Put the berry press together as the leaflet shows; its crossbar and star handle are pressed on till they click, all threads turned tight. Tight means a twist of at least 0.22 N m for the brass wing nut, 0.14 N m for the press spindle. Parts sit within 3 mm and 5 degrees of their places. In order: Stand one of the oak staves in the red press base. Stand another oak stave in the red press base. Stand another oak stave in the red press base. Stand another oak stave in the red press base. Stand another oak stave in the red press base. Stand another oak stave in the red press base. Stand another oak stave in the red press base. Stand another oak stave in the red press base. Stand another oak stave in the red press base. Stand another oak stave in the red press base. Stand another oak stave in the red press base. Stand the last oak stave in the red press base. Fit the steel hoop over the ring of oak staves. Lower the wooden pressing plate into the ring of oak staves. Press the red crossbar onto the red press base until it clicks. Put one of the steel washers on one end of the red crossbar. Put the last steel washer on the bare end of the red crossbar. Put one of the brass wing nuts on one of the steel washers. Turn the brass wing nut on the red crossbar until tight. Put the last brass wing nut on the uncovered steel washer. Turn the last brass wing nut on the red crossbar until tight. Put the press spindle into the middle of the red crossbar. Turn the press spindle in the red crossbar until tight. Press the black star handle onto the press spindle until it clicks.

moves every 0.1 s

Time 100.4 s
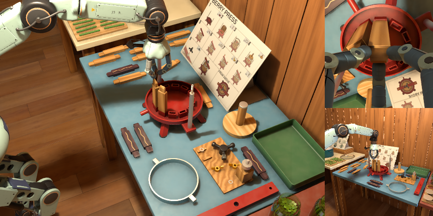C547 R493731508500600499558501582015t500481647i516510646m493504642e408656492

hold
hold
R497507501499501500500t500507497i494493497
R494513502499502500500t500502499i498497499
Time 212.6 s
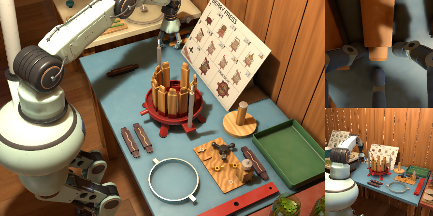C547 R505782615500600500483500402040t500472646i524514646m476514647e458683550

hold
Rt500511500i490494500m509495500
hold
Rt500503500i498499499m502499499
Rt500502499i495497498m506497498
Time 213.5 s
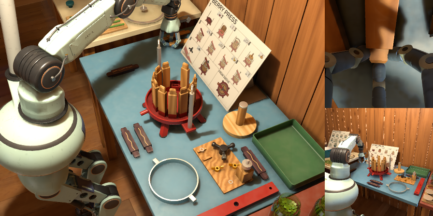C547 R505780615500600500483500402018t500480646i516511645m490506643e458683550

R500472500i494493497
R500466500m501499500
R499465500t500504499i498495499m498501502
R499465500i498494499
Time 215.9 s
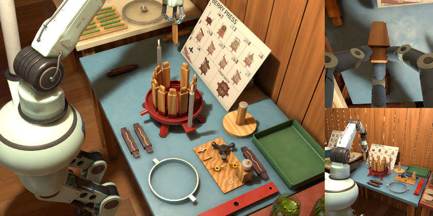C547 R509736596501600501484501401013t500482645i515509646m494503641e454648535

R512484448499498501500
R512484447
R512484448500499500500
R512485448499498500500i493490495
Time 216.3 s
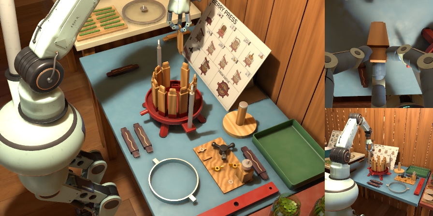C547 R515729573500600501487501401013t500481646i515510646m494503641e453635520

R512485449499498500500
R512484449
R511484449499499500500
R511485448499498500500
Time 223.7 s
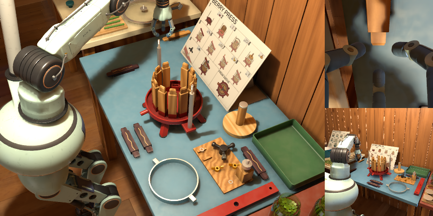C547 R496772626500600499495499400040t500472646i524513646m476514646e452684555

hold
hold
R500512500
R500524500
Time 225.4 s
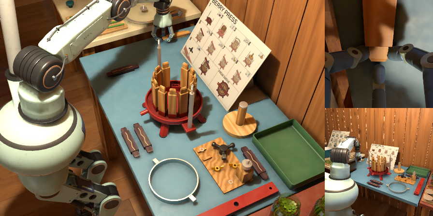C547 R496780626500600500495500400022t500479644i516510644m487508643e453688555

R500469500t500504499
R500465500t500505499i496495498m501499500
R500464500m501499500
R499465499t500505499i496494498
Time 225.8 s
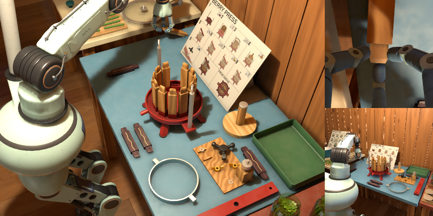C547 R496766626501600500495500400020t500480645i516511644m488507643e452679554

R499467499t500505498m502499500
R500470500t500506498i495493498
R500475500
R500478500
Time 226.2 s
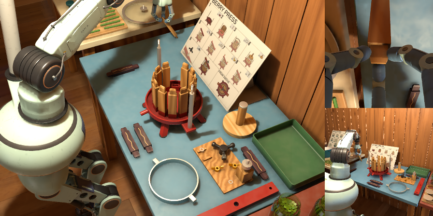C547 R496752626500600500495500400018t500480645i516511645m490506643e451673552

R500479500
R500480500
R500488500t500506498i495492497m501500500
hold
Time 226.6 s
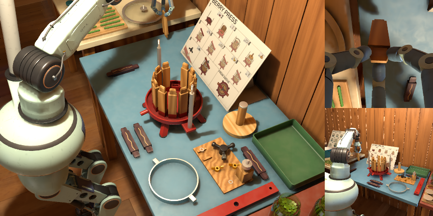C547 R496745626500600500495500400017t500480645i515511645m490506643e451670552

hold
hold
R501492488500496500500t500507497i494491496m501499499
R503484475500492500500t500508497i493491496m502499499
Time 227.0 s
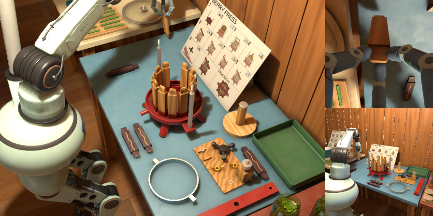C547 R497744624500600500497500400017t500480646i516511646m491506643e451667551

R506483461500489500500
R507488452500487501500i493490496
R506490450500485501500
R506490450499485500500
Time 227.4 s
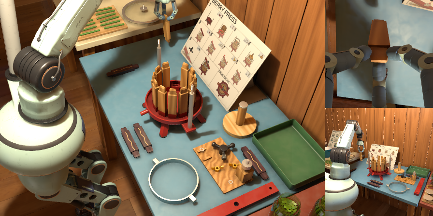C547 R499738605500600501517501401016t500480646i516511646m492505642e451647537

R507490450499485500500
R507490449500485500500
R507490449500485500500
R507490450499485500500
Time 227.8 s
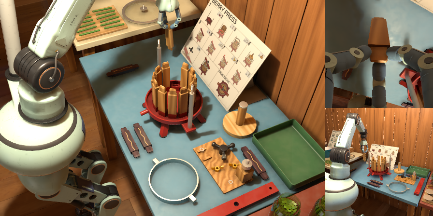C547 R503733582500600501539501408016t500480646i516511646m492505642e449633523

R506490451499485500500
R506490450499485500500
R507490449499485500500
R507490450499485500500
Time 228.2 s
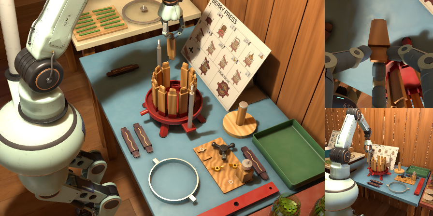C547 R506729560500600501559500419016t500480646i516511646m492505642e446624511

R507490450499485500500
R507490451499485500500
R507491451499485500500i494489495
R506493454499486501500
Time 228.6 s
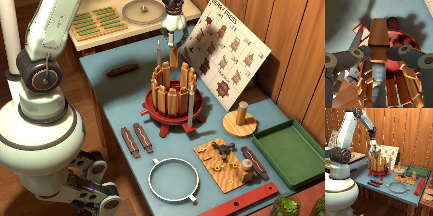C547 R509725539501600501576500435016t500480646i516511646m492505642e442619500

R505501465499490501500
R503508479499494500500
R501507491499497500500
hold
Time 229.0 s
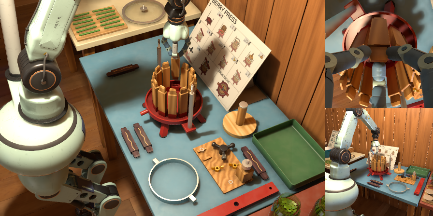C547 R510726528500600500582501443016t500480646i516510646m492505642e442618497

R500500500
hold
R500500500
R500500498
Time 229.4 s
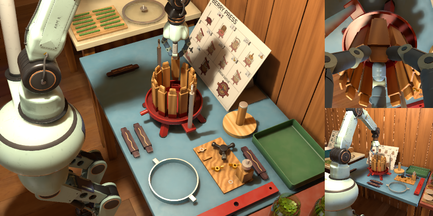C547 R510726528500600500582500443016t500480646i516510646m492505642e442618497

R501500496
R501501494
R500501493
R499501492
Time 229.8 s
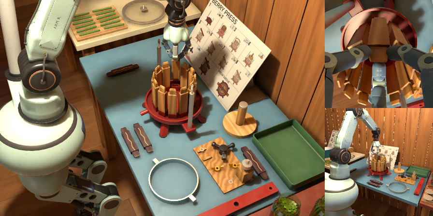C547 R511727525500600500582500443016t500480646i516510646m492505642e442618496

R499501491
R499501493
R500501495
hold
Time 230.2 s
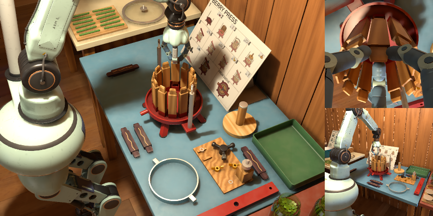C547 R510727522500600500582500443016t500480646i516510646m492505642e441617495

hold
hold
R500500499
R500501499
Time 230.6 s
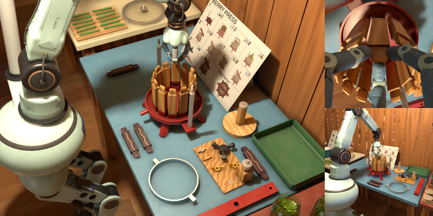C547 R510727522500600500582500443016t500480646i516510646m492505642e441617495

R499501498
R499502498
R500503499
R500505500
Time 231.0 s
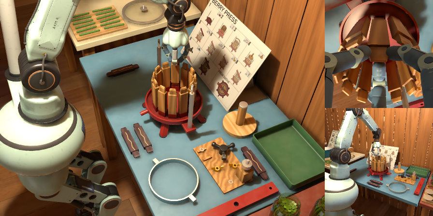C547 R510728521500600500582500443016t500480646i516510646m492505642e442617495

R500505500
R500505501
R501503504500498500500
R501502508500497499500
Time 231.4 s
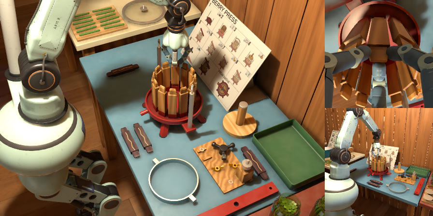C547 R510730522500600500583500444016t500480646i516510646m492505642e443618496

hold
hold
R500500500
hold
R500501501t500506498i495493497
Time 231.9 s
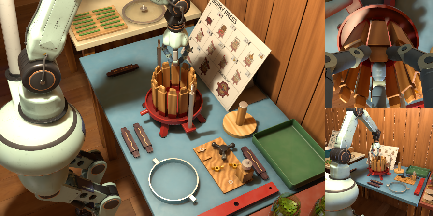C547 R510731523500600500584500445016t500480646i516510646m492505642e443618496

R501507503500499500500t500502499i499497499
R501512505500498500500t500499500i501500500m499501500
R500510504t500497500i503501500m497502500
Rt500497500i503501500
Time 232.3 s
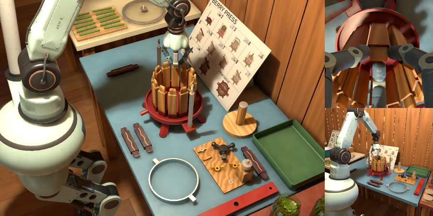C547 R511734525500600500585500447019t500478646i518511646m492505642e445620498

hold
Ri501501500
Rm496502502
Ri501500500m495503502
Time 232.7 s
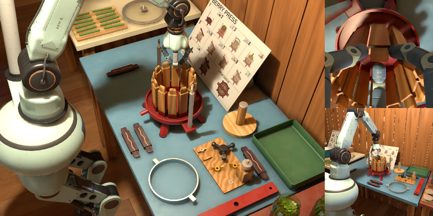C547 R510734525500600500585500447024t500476646i520512646m489507642e445620498

R500497499t500496500i504502500m490506503
R500481497m490505503
R498467493i504502500m492504503
R491473476500498501500m495503502
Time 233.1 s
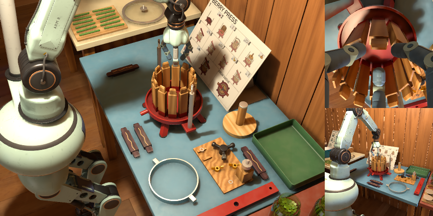C547 R510726524501600500585499447037t500473646i523514646m479512645e441617495

R486488459500497501500m497502501
R485498449500497500500
R486503448499497500500
R488505448499496500500
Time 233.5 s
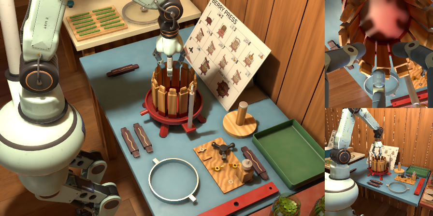C547 R505724506501600501587500450040t500472646i524514646m476514646e432612488

R491506447499496500500
R494510448499497501500
R496516449499497501500
R498524453499497500500
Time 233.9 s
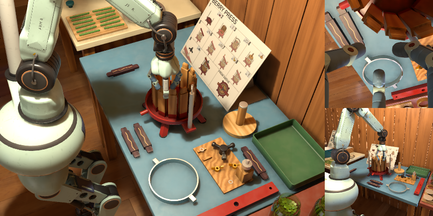C547 R501728480500600501590501456040t500472646i524514646m476514646e432612484

R500531456499497500500
R501535458499497500500
R503535458499497500500
R504535457499497500500
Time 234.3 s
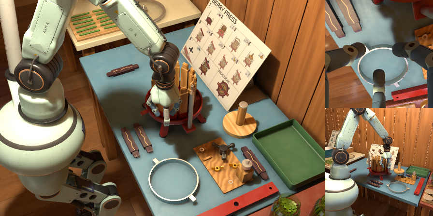C547 R501740464500600501591501459040t500472646i524514646m476514646e443616478

R506535457499497499500
R507535458499498499500
R508535458499498500500
R510535458499497500500
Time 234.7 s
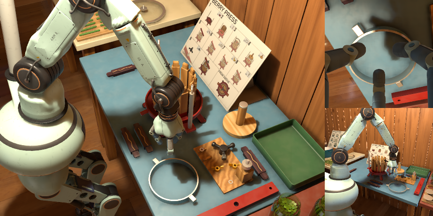C547 R504755445500600501593501463040t500472646i524514646m476514646e457625467

R511534460499497499500
R511532465499498499500
R509528472499498500500
R505517484
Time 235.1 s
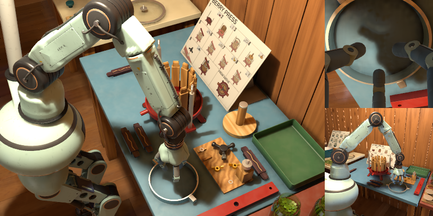C547 R508771428499600501594501467040t500472646i524514646m476514646e467637456

hold
R500500500
hold
Rt500499500m499500500
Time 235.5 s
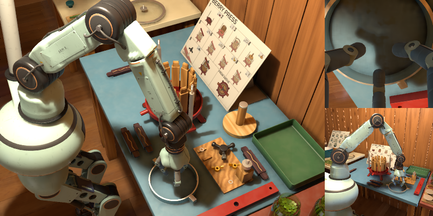C547 R509772427500600500594500467040t500472646i524514646m476514646e467638455

Rt500487503i511506503m489506503
Rt500459502i535520502m465520502
Rt500438493i558533492m442533492
Rt500434479i560535480m440535480
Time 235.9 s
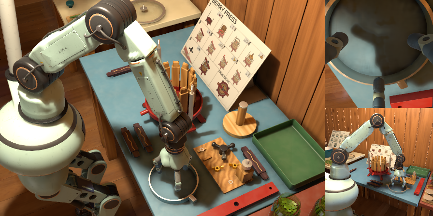C547 R509772427500600500594500467108t500436649i553531650m447530650e467638455

Rt500456479i543525478m457525478
Rt500477485
hold
hold
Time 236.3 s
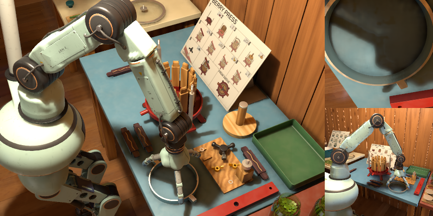C547 R509772427500600500594500467142t500392630i595555629m405555629e467638455

Rt500499497
R500502500t500503501i497498502m503498502
R499512501t500503502
R499522501
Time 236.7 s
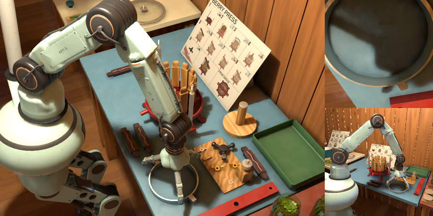C547 R509774427500600500594500467142t500393628i593554631m408553631e468639455

R499523501
R499517500
R499509500
R500503500
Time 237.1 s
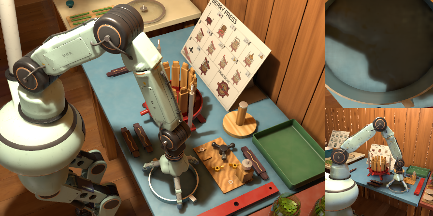C547 R508782427500600500594500467142t500394629i591553632m409553632e472644453

hold
hold
Rt500507506i494497504m506497504
Rt500513510i489494508m511494508
Rt500513510i489494508m511494508
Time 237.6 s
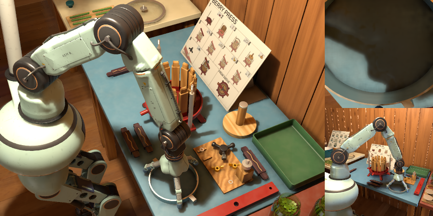C547 R508782427500600500594500467142t500400634i587551635m413550635e472644453

Rt500512508i491494507m509495507
Rt500510507i489494508m510494508
Rt500501500i496497502m503498502
Rt500509503i485491507m514492506
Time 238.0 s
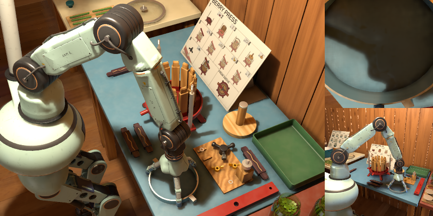C547 R508782427500600500594500467142t500407641i581547640m420547641e472644453

Rt500518506i474484510m526485509
R500500500t500521507i470483510m529483509
R500497500i471483510
R500493500500500500500t500520507
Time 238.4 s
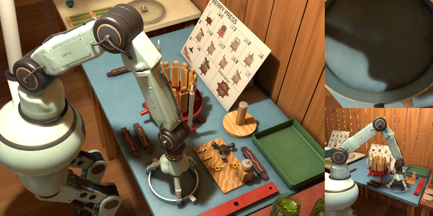C547 R508781427500600500594500467142t500408640i579546640m422545641e472644453

R500485500
R499480500
R500479500
R500482500
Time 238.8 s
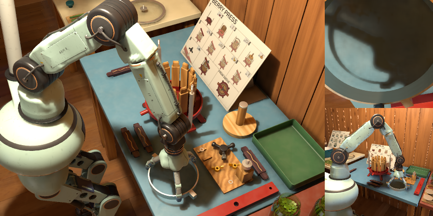C547 R508775427500600500594500467142t500408640i579546640m423545641e468639455

R500489500
hold
hold
R492487509500501500500
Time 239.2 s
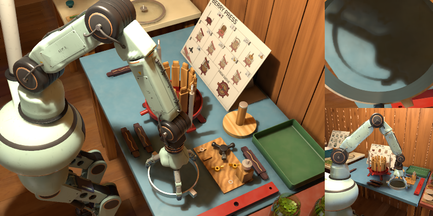C547 R508772427500600500594500467142t500408640i579546640m423545641e467637456

R483475520500502500500
R478467528500502500500t500521507i472482509m526485508
R477464531500503500500
R478462533501503500500
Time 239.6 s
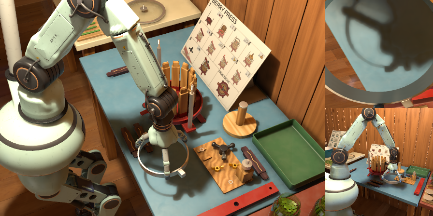C547 R499757440501600499593499463142t500408640i579545640m423545641e456625465

R480462534501503501500
R483461534500503501500
R485460535500503501500
R488460536501503501500
